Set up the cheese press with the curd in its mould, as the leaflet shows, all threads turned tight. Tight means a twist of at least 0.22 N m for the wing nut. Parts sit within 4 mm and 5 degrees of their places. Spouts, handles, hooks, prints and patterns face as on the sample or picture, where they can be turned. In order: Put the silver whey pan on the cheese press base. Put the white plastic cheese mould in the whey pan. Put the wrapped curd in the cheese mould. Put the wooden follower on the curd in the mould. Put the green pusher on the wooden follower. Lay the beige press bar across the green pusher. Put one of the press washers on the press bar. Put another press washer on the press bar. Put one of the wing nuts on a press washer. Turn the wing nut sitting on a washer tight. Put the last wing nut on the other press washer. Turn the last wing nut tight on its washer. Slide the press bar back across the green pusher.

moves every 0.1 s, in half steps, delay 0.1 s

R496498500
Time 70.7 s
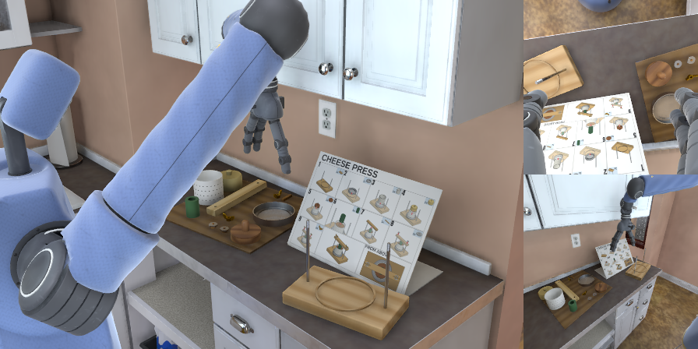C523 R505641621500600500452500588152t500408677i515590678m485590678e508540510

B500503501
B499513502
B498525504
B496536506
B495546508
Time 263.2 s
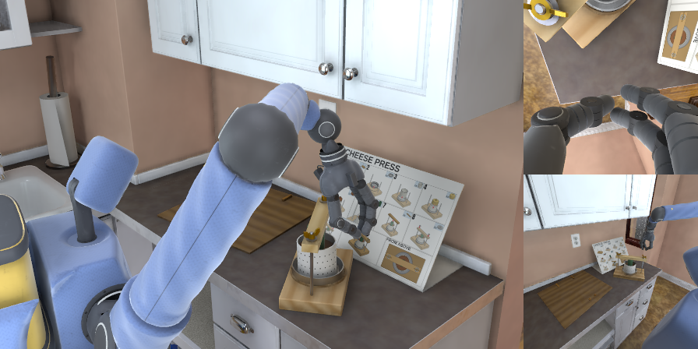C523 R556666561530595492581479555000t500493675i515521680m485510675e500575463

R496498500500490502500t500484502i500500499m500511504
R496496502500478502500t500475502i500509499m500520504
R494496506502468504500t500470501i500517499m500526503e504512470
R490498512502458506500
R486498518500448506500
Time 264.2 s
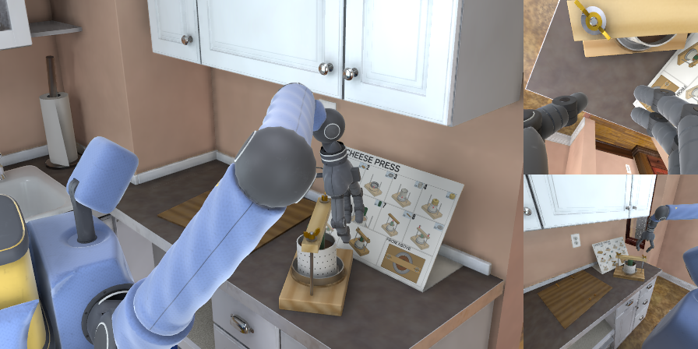C523 R551667571519598509525486596056t500460677i515538678m485538679e508582455

R470498548496442506500e512500522
R470500550494444506500e528510532
R474502548494444506500e540516534
R478502546494442506500e526506538
R478498546494442504500e508492544
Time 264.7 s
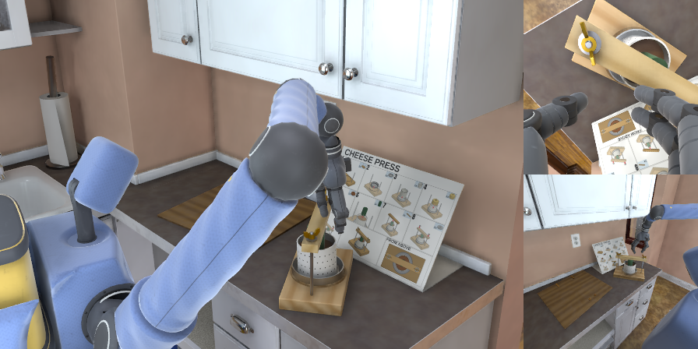C523 R544668584507599511471491595056t500460677i515538678m485538679e513583466

R476498544494442502500e498486548
R478498540494444502500e492484548
R482500536494444502500
R484500532492444500500
R486498528492444498500e494488548
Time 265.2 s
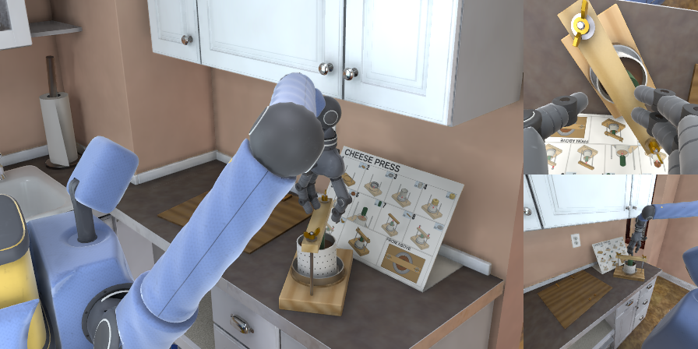C523 R539668595500600506425496566056t500460677i515538678m485538679e510577481

R486498522494446498500e506498538
R490500514494452498500
R494498508496464498500
R494496504498474498500
R496498502498486498500
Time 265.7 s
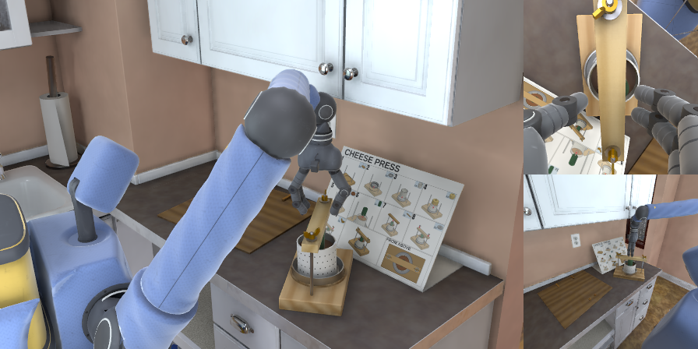C523 R537668599500600501404500528056t500460677i515538678m485538679e508575488

hold
hold
hold
R496510498
R494522496500502500500
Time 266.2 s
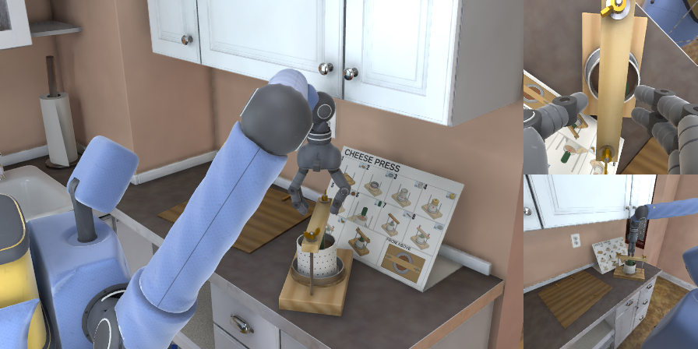C523 R537669599500600500403500524056t500460677i515538678m485538679e508575488

R494526498
R496524500
R496524500
R496522500
R496510500
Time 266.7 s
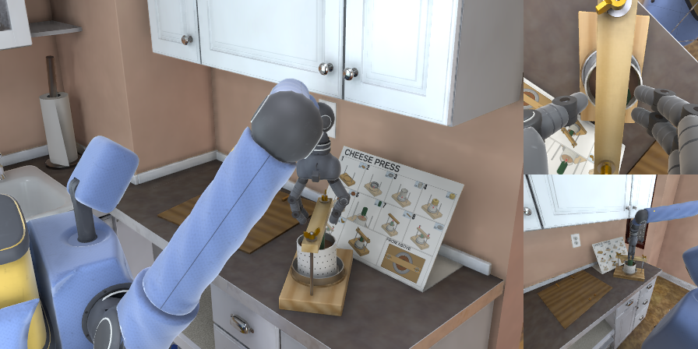C523 R536676598500600500403500525056t500460677i515538678m485538679e513578488

hold
hold
Rt500509500i500491500m500491500
R498498502t500512500i500487500m500487500
Rt500512500i500487500m500487500
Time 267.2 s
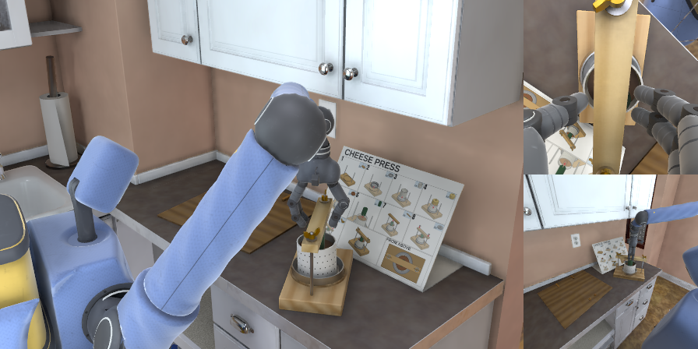C523 R536677598500600500403500525047t500464677i515534679m485534679e513579487

Rt500505500i500497500m500497500
Rt500508497i500494497m500494497
Rt500520492i500485494m500484494
Rt500531487i500476491m500475491
Rt500530487
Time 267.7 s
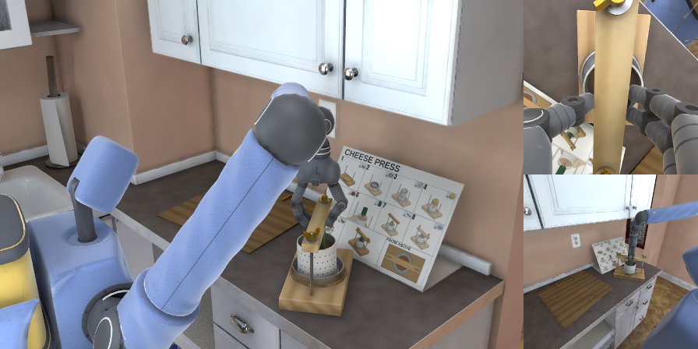C523 R536677598500600500403500525034t500471676i515528678m485528678e513579487

Rt500530487i500475491m500475491
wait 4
R496492500
R496490500
R496486500
R496484502
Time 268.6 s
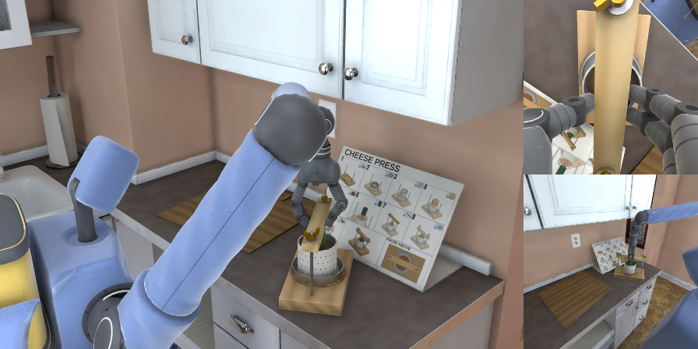C523 R536677598500600500403500525033t500472676i515528678m485528678e513579487

R496480502
hold
hold
hold
hold
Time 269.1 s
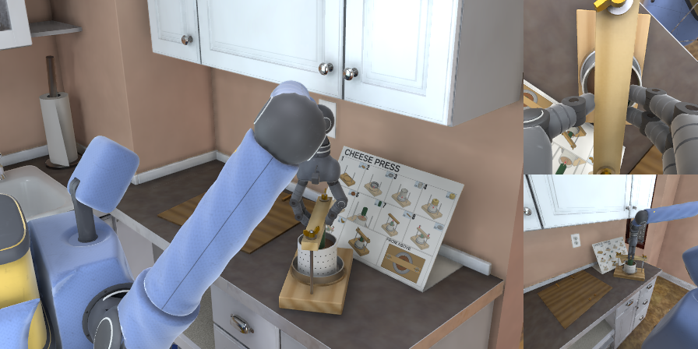C523 R536676598500600500403500525033t500472676i515528678m485528678e513578487

R498486498500498500500e492496498
R500486496500494500500e490494496
R500486494500490500500
R502478490500488500500
R504480486500484500500
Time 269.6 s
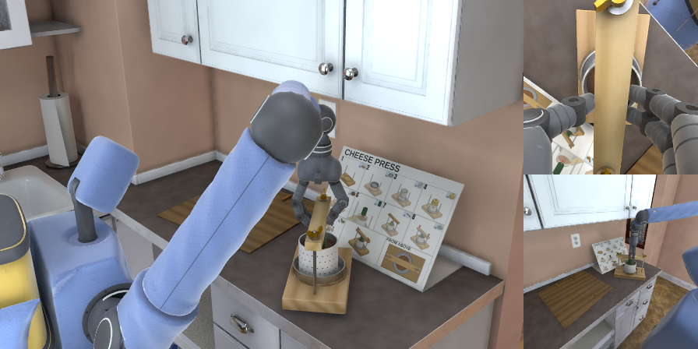C523 R537675597500600500402500519033t500472676i515528678m485528678e511577486

R504484484500480500500
R506488482500476498500e512510484
R506488480500472498500e522518480
R508488476500470500500e512510480
R510488476500470500500e496500482
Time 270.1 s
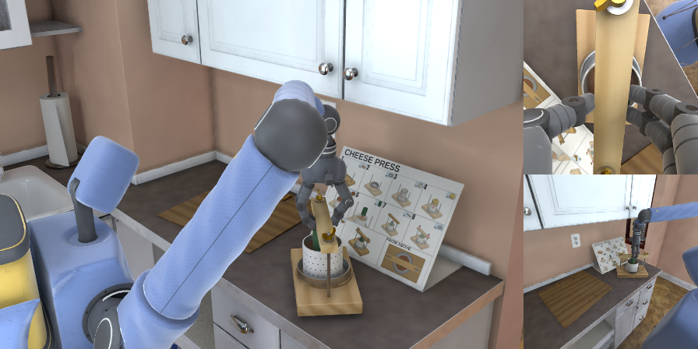C523 R540674591500600501400500494033t500472676i515528678m485528678e513579480

R508488476500468500500e490496482
R508488474498466500500e488496482
R510488472498464500500e488494482
R510488472500466500500e490496478
R510488472500466498500e504506476
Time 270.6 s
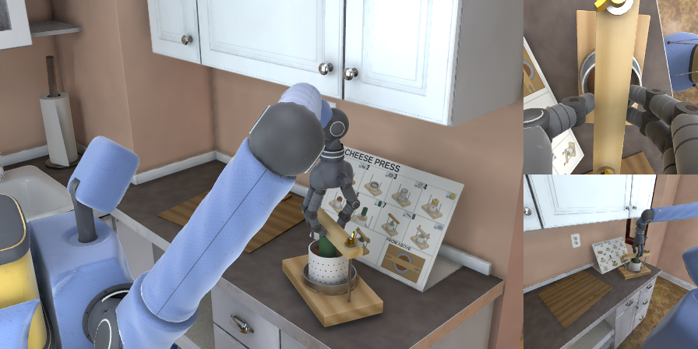C523 R544674583499600500407500462033t500472676i515528678m485528678e511579474

R510488474500466498500e516516476
R510488476500468500500e508512480
R510490476498468500500e496502484
R506488478498470500500e490498486
R506488480500472500500e490496484
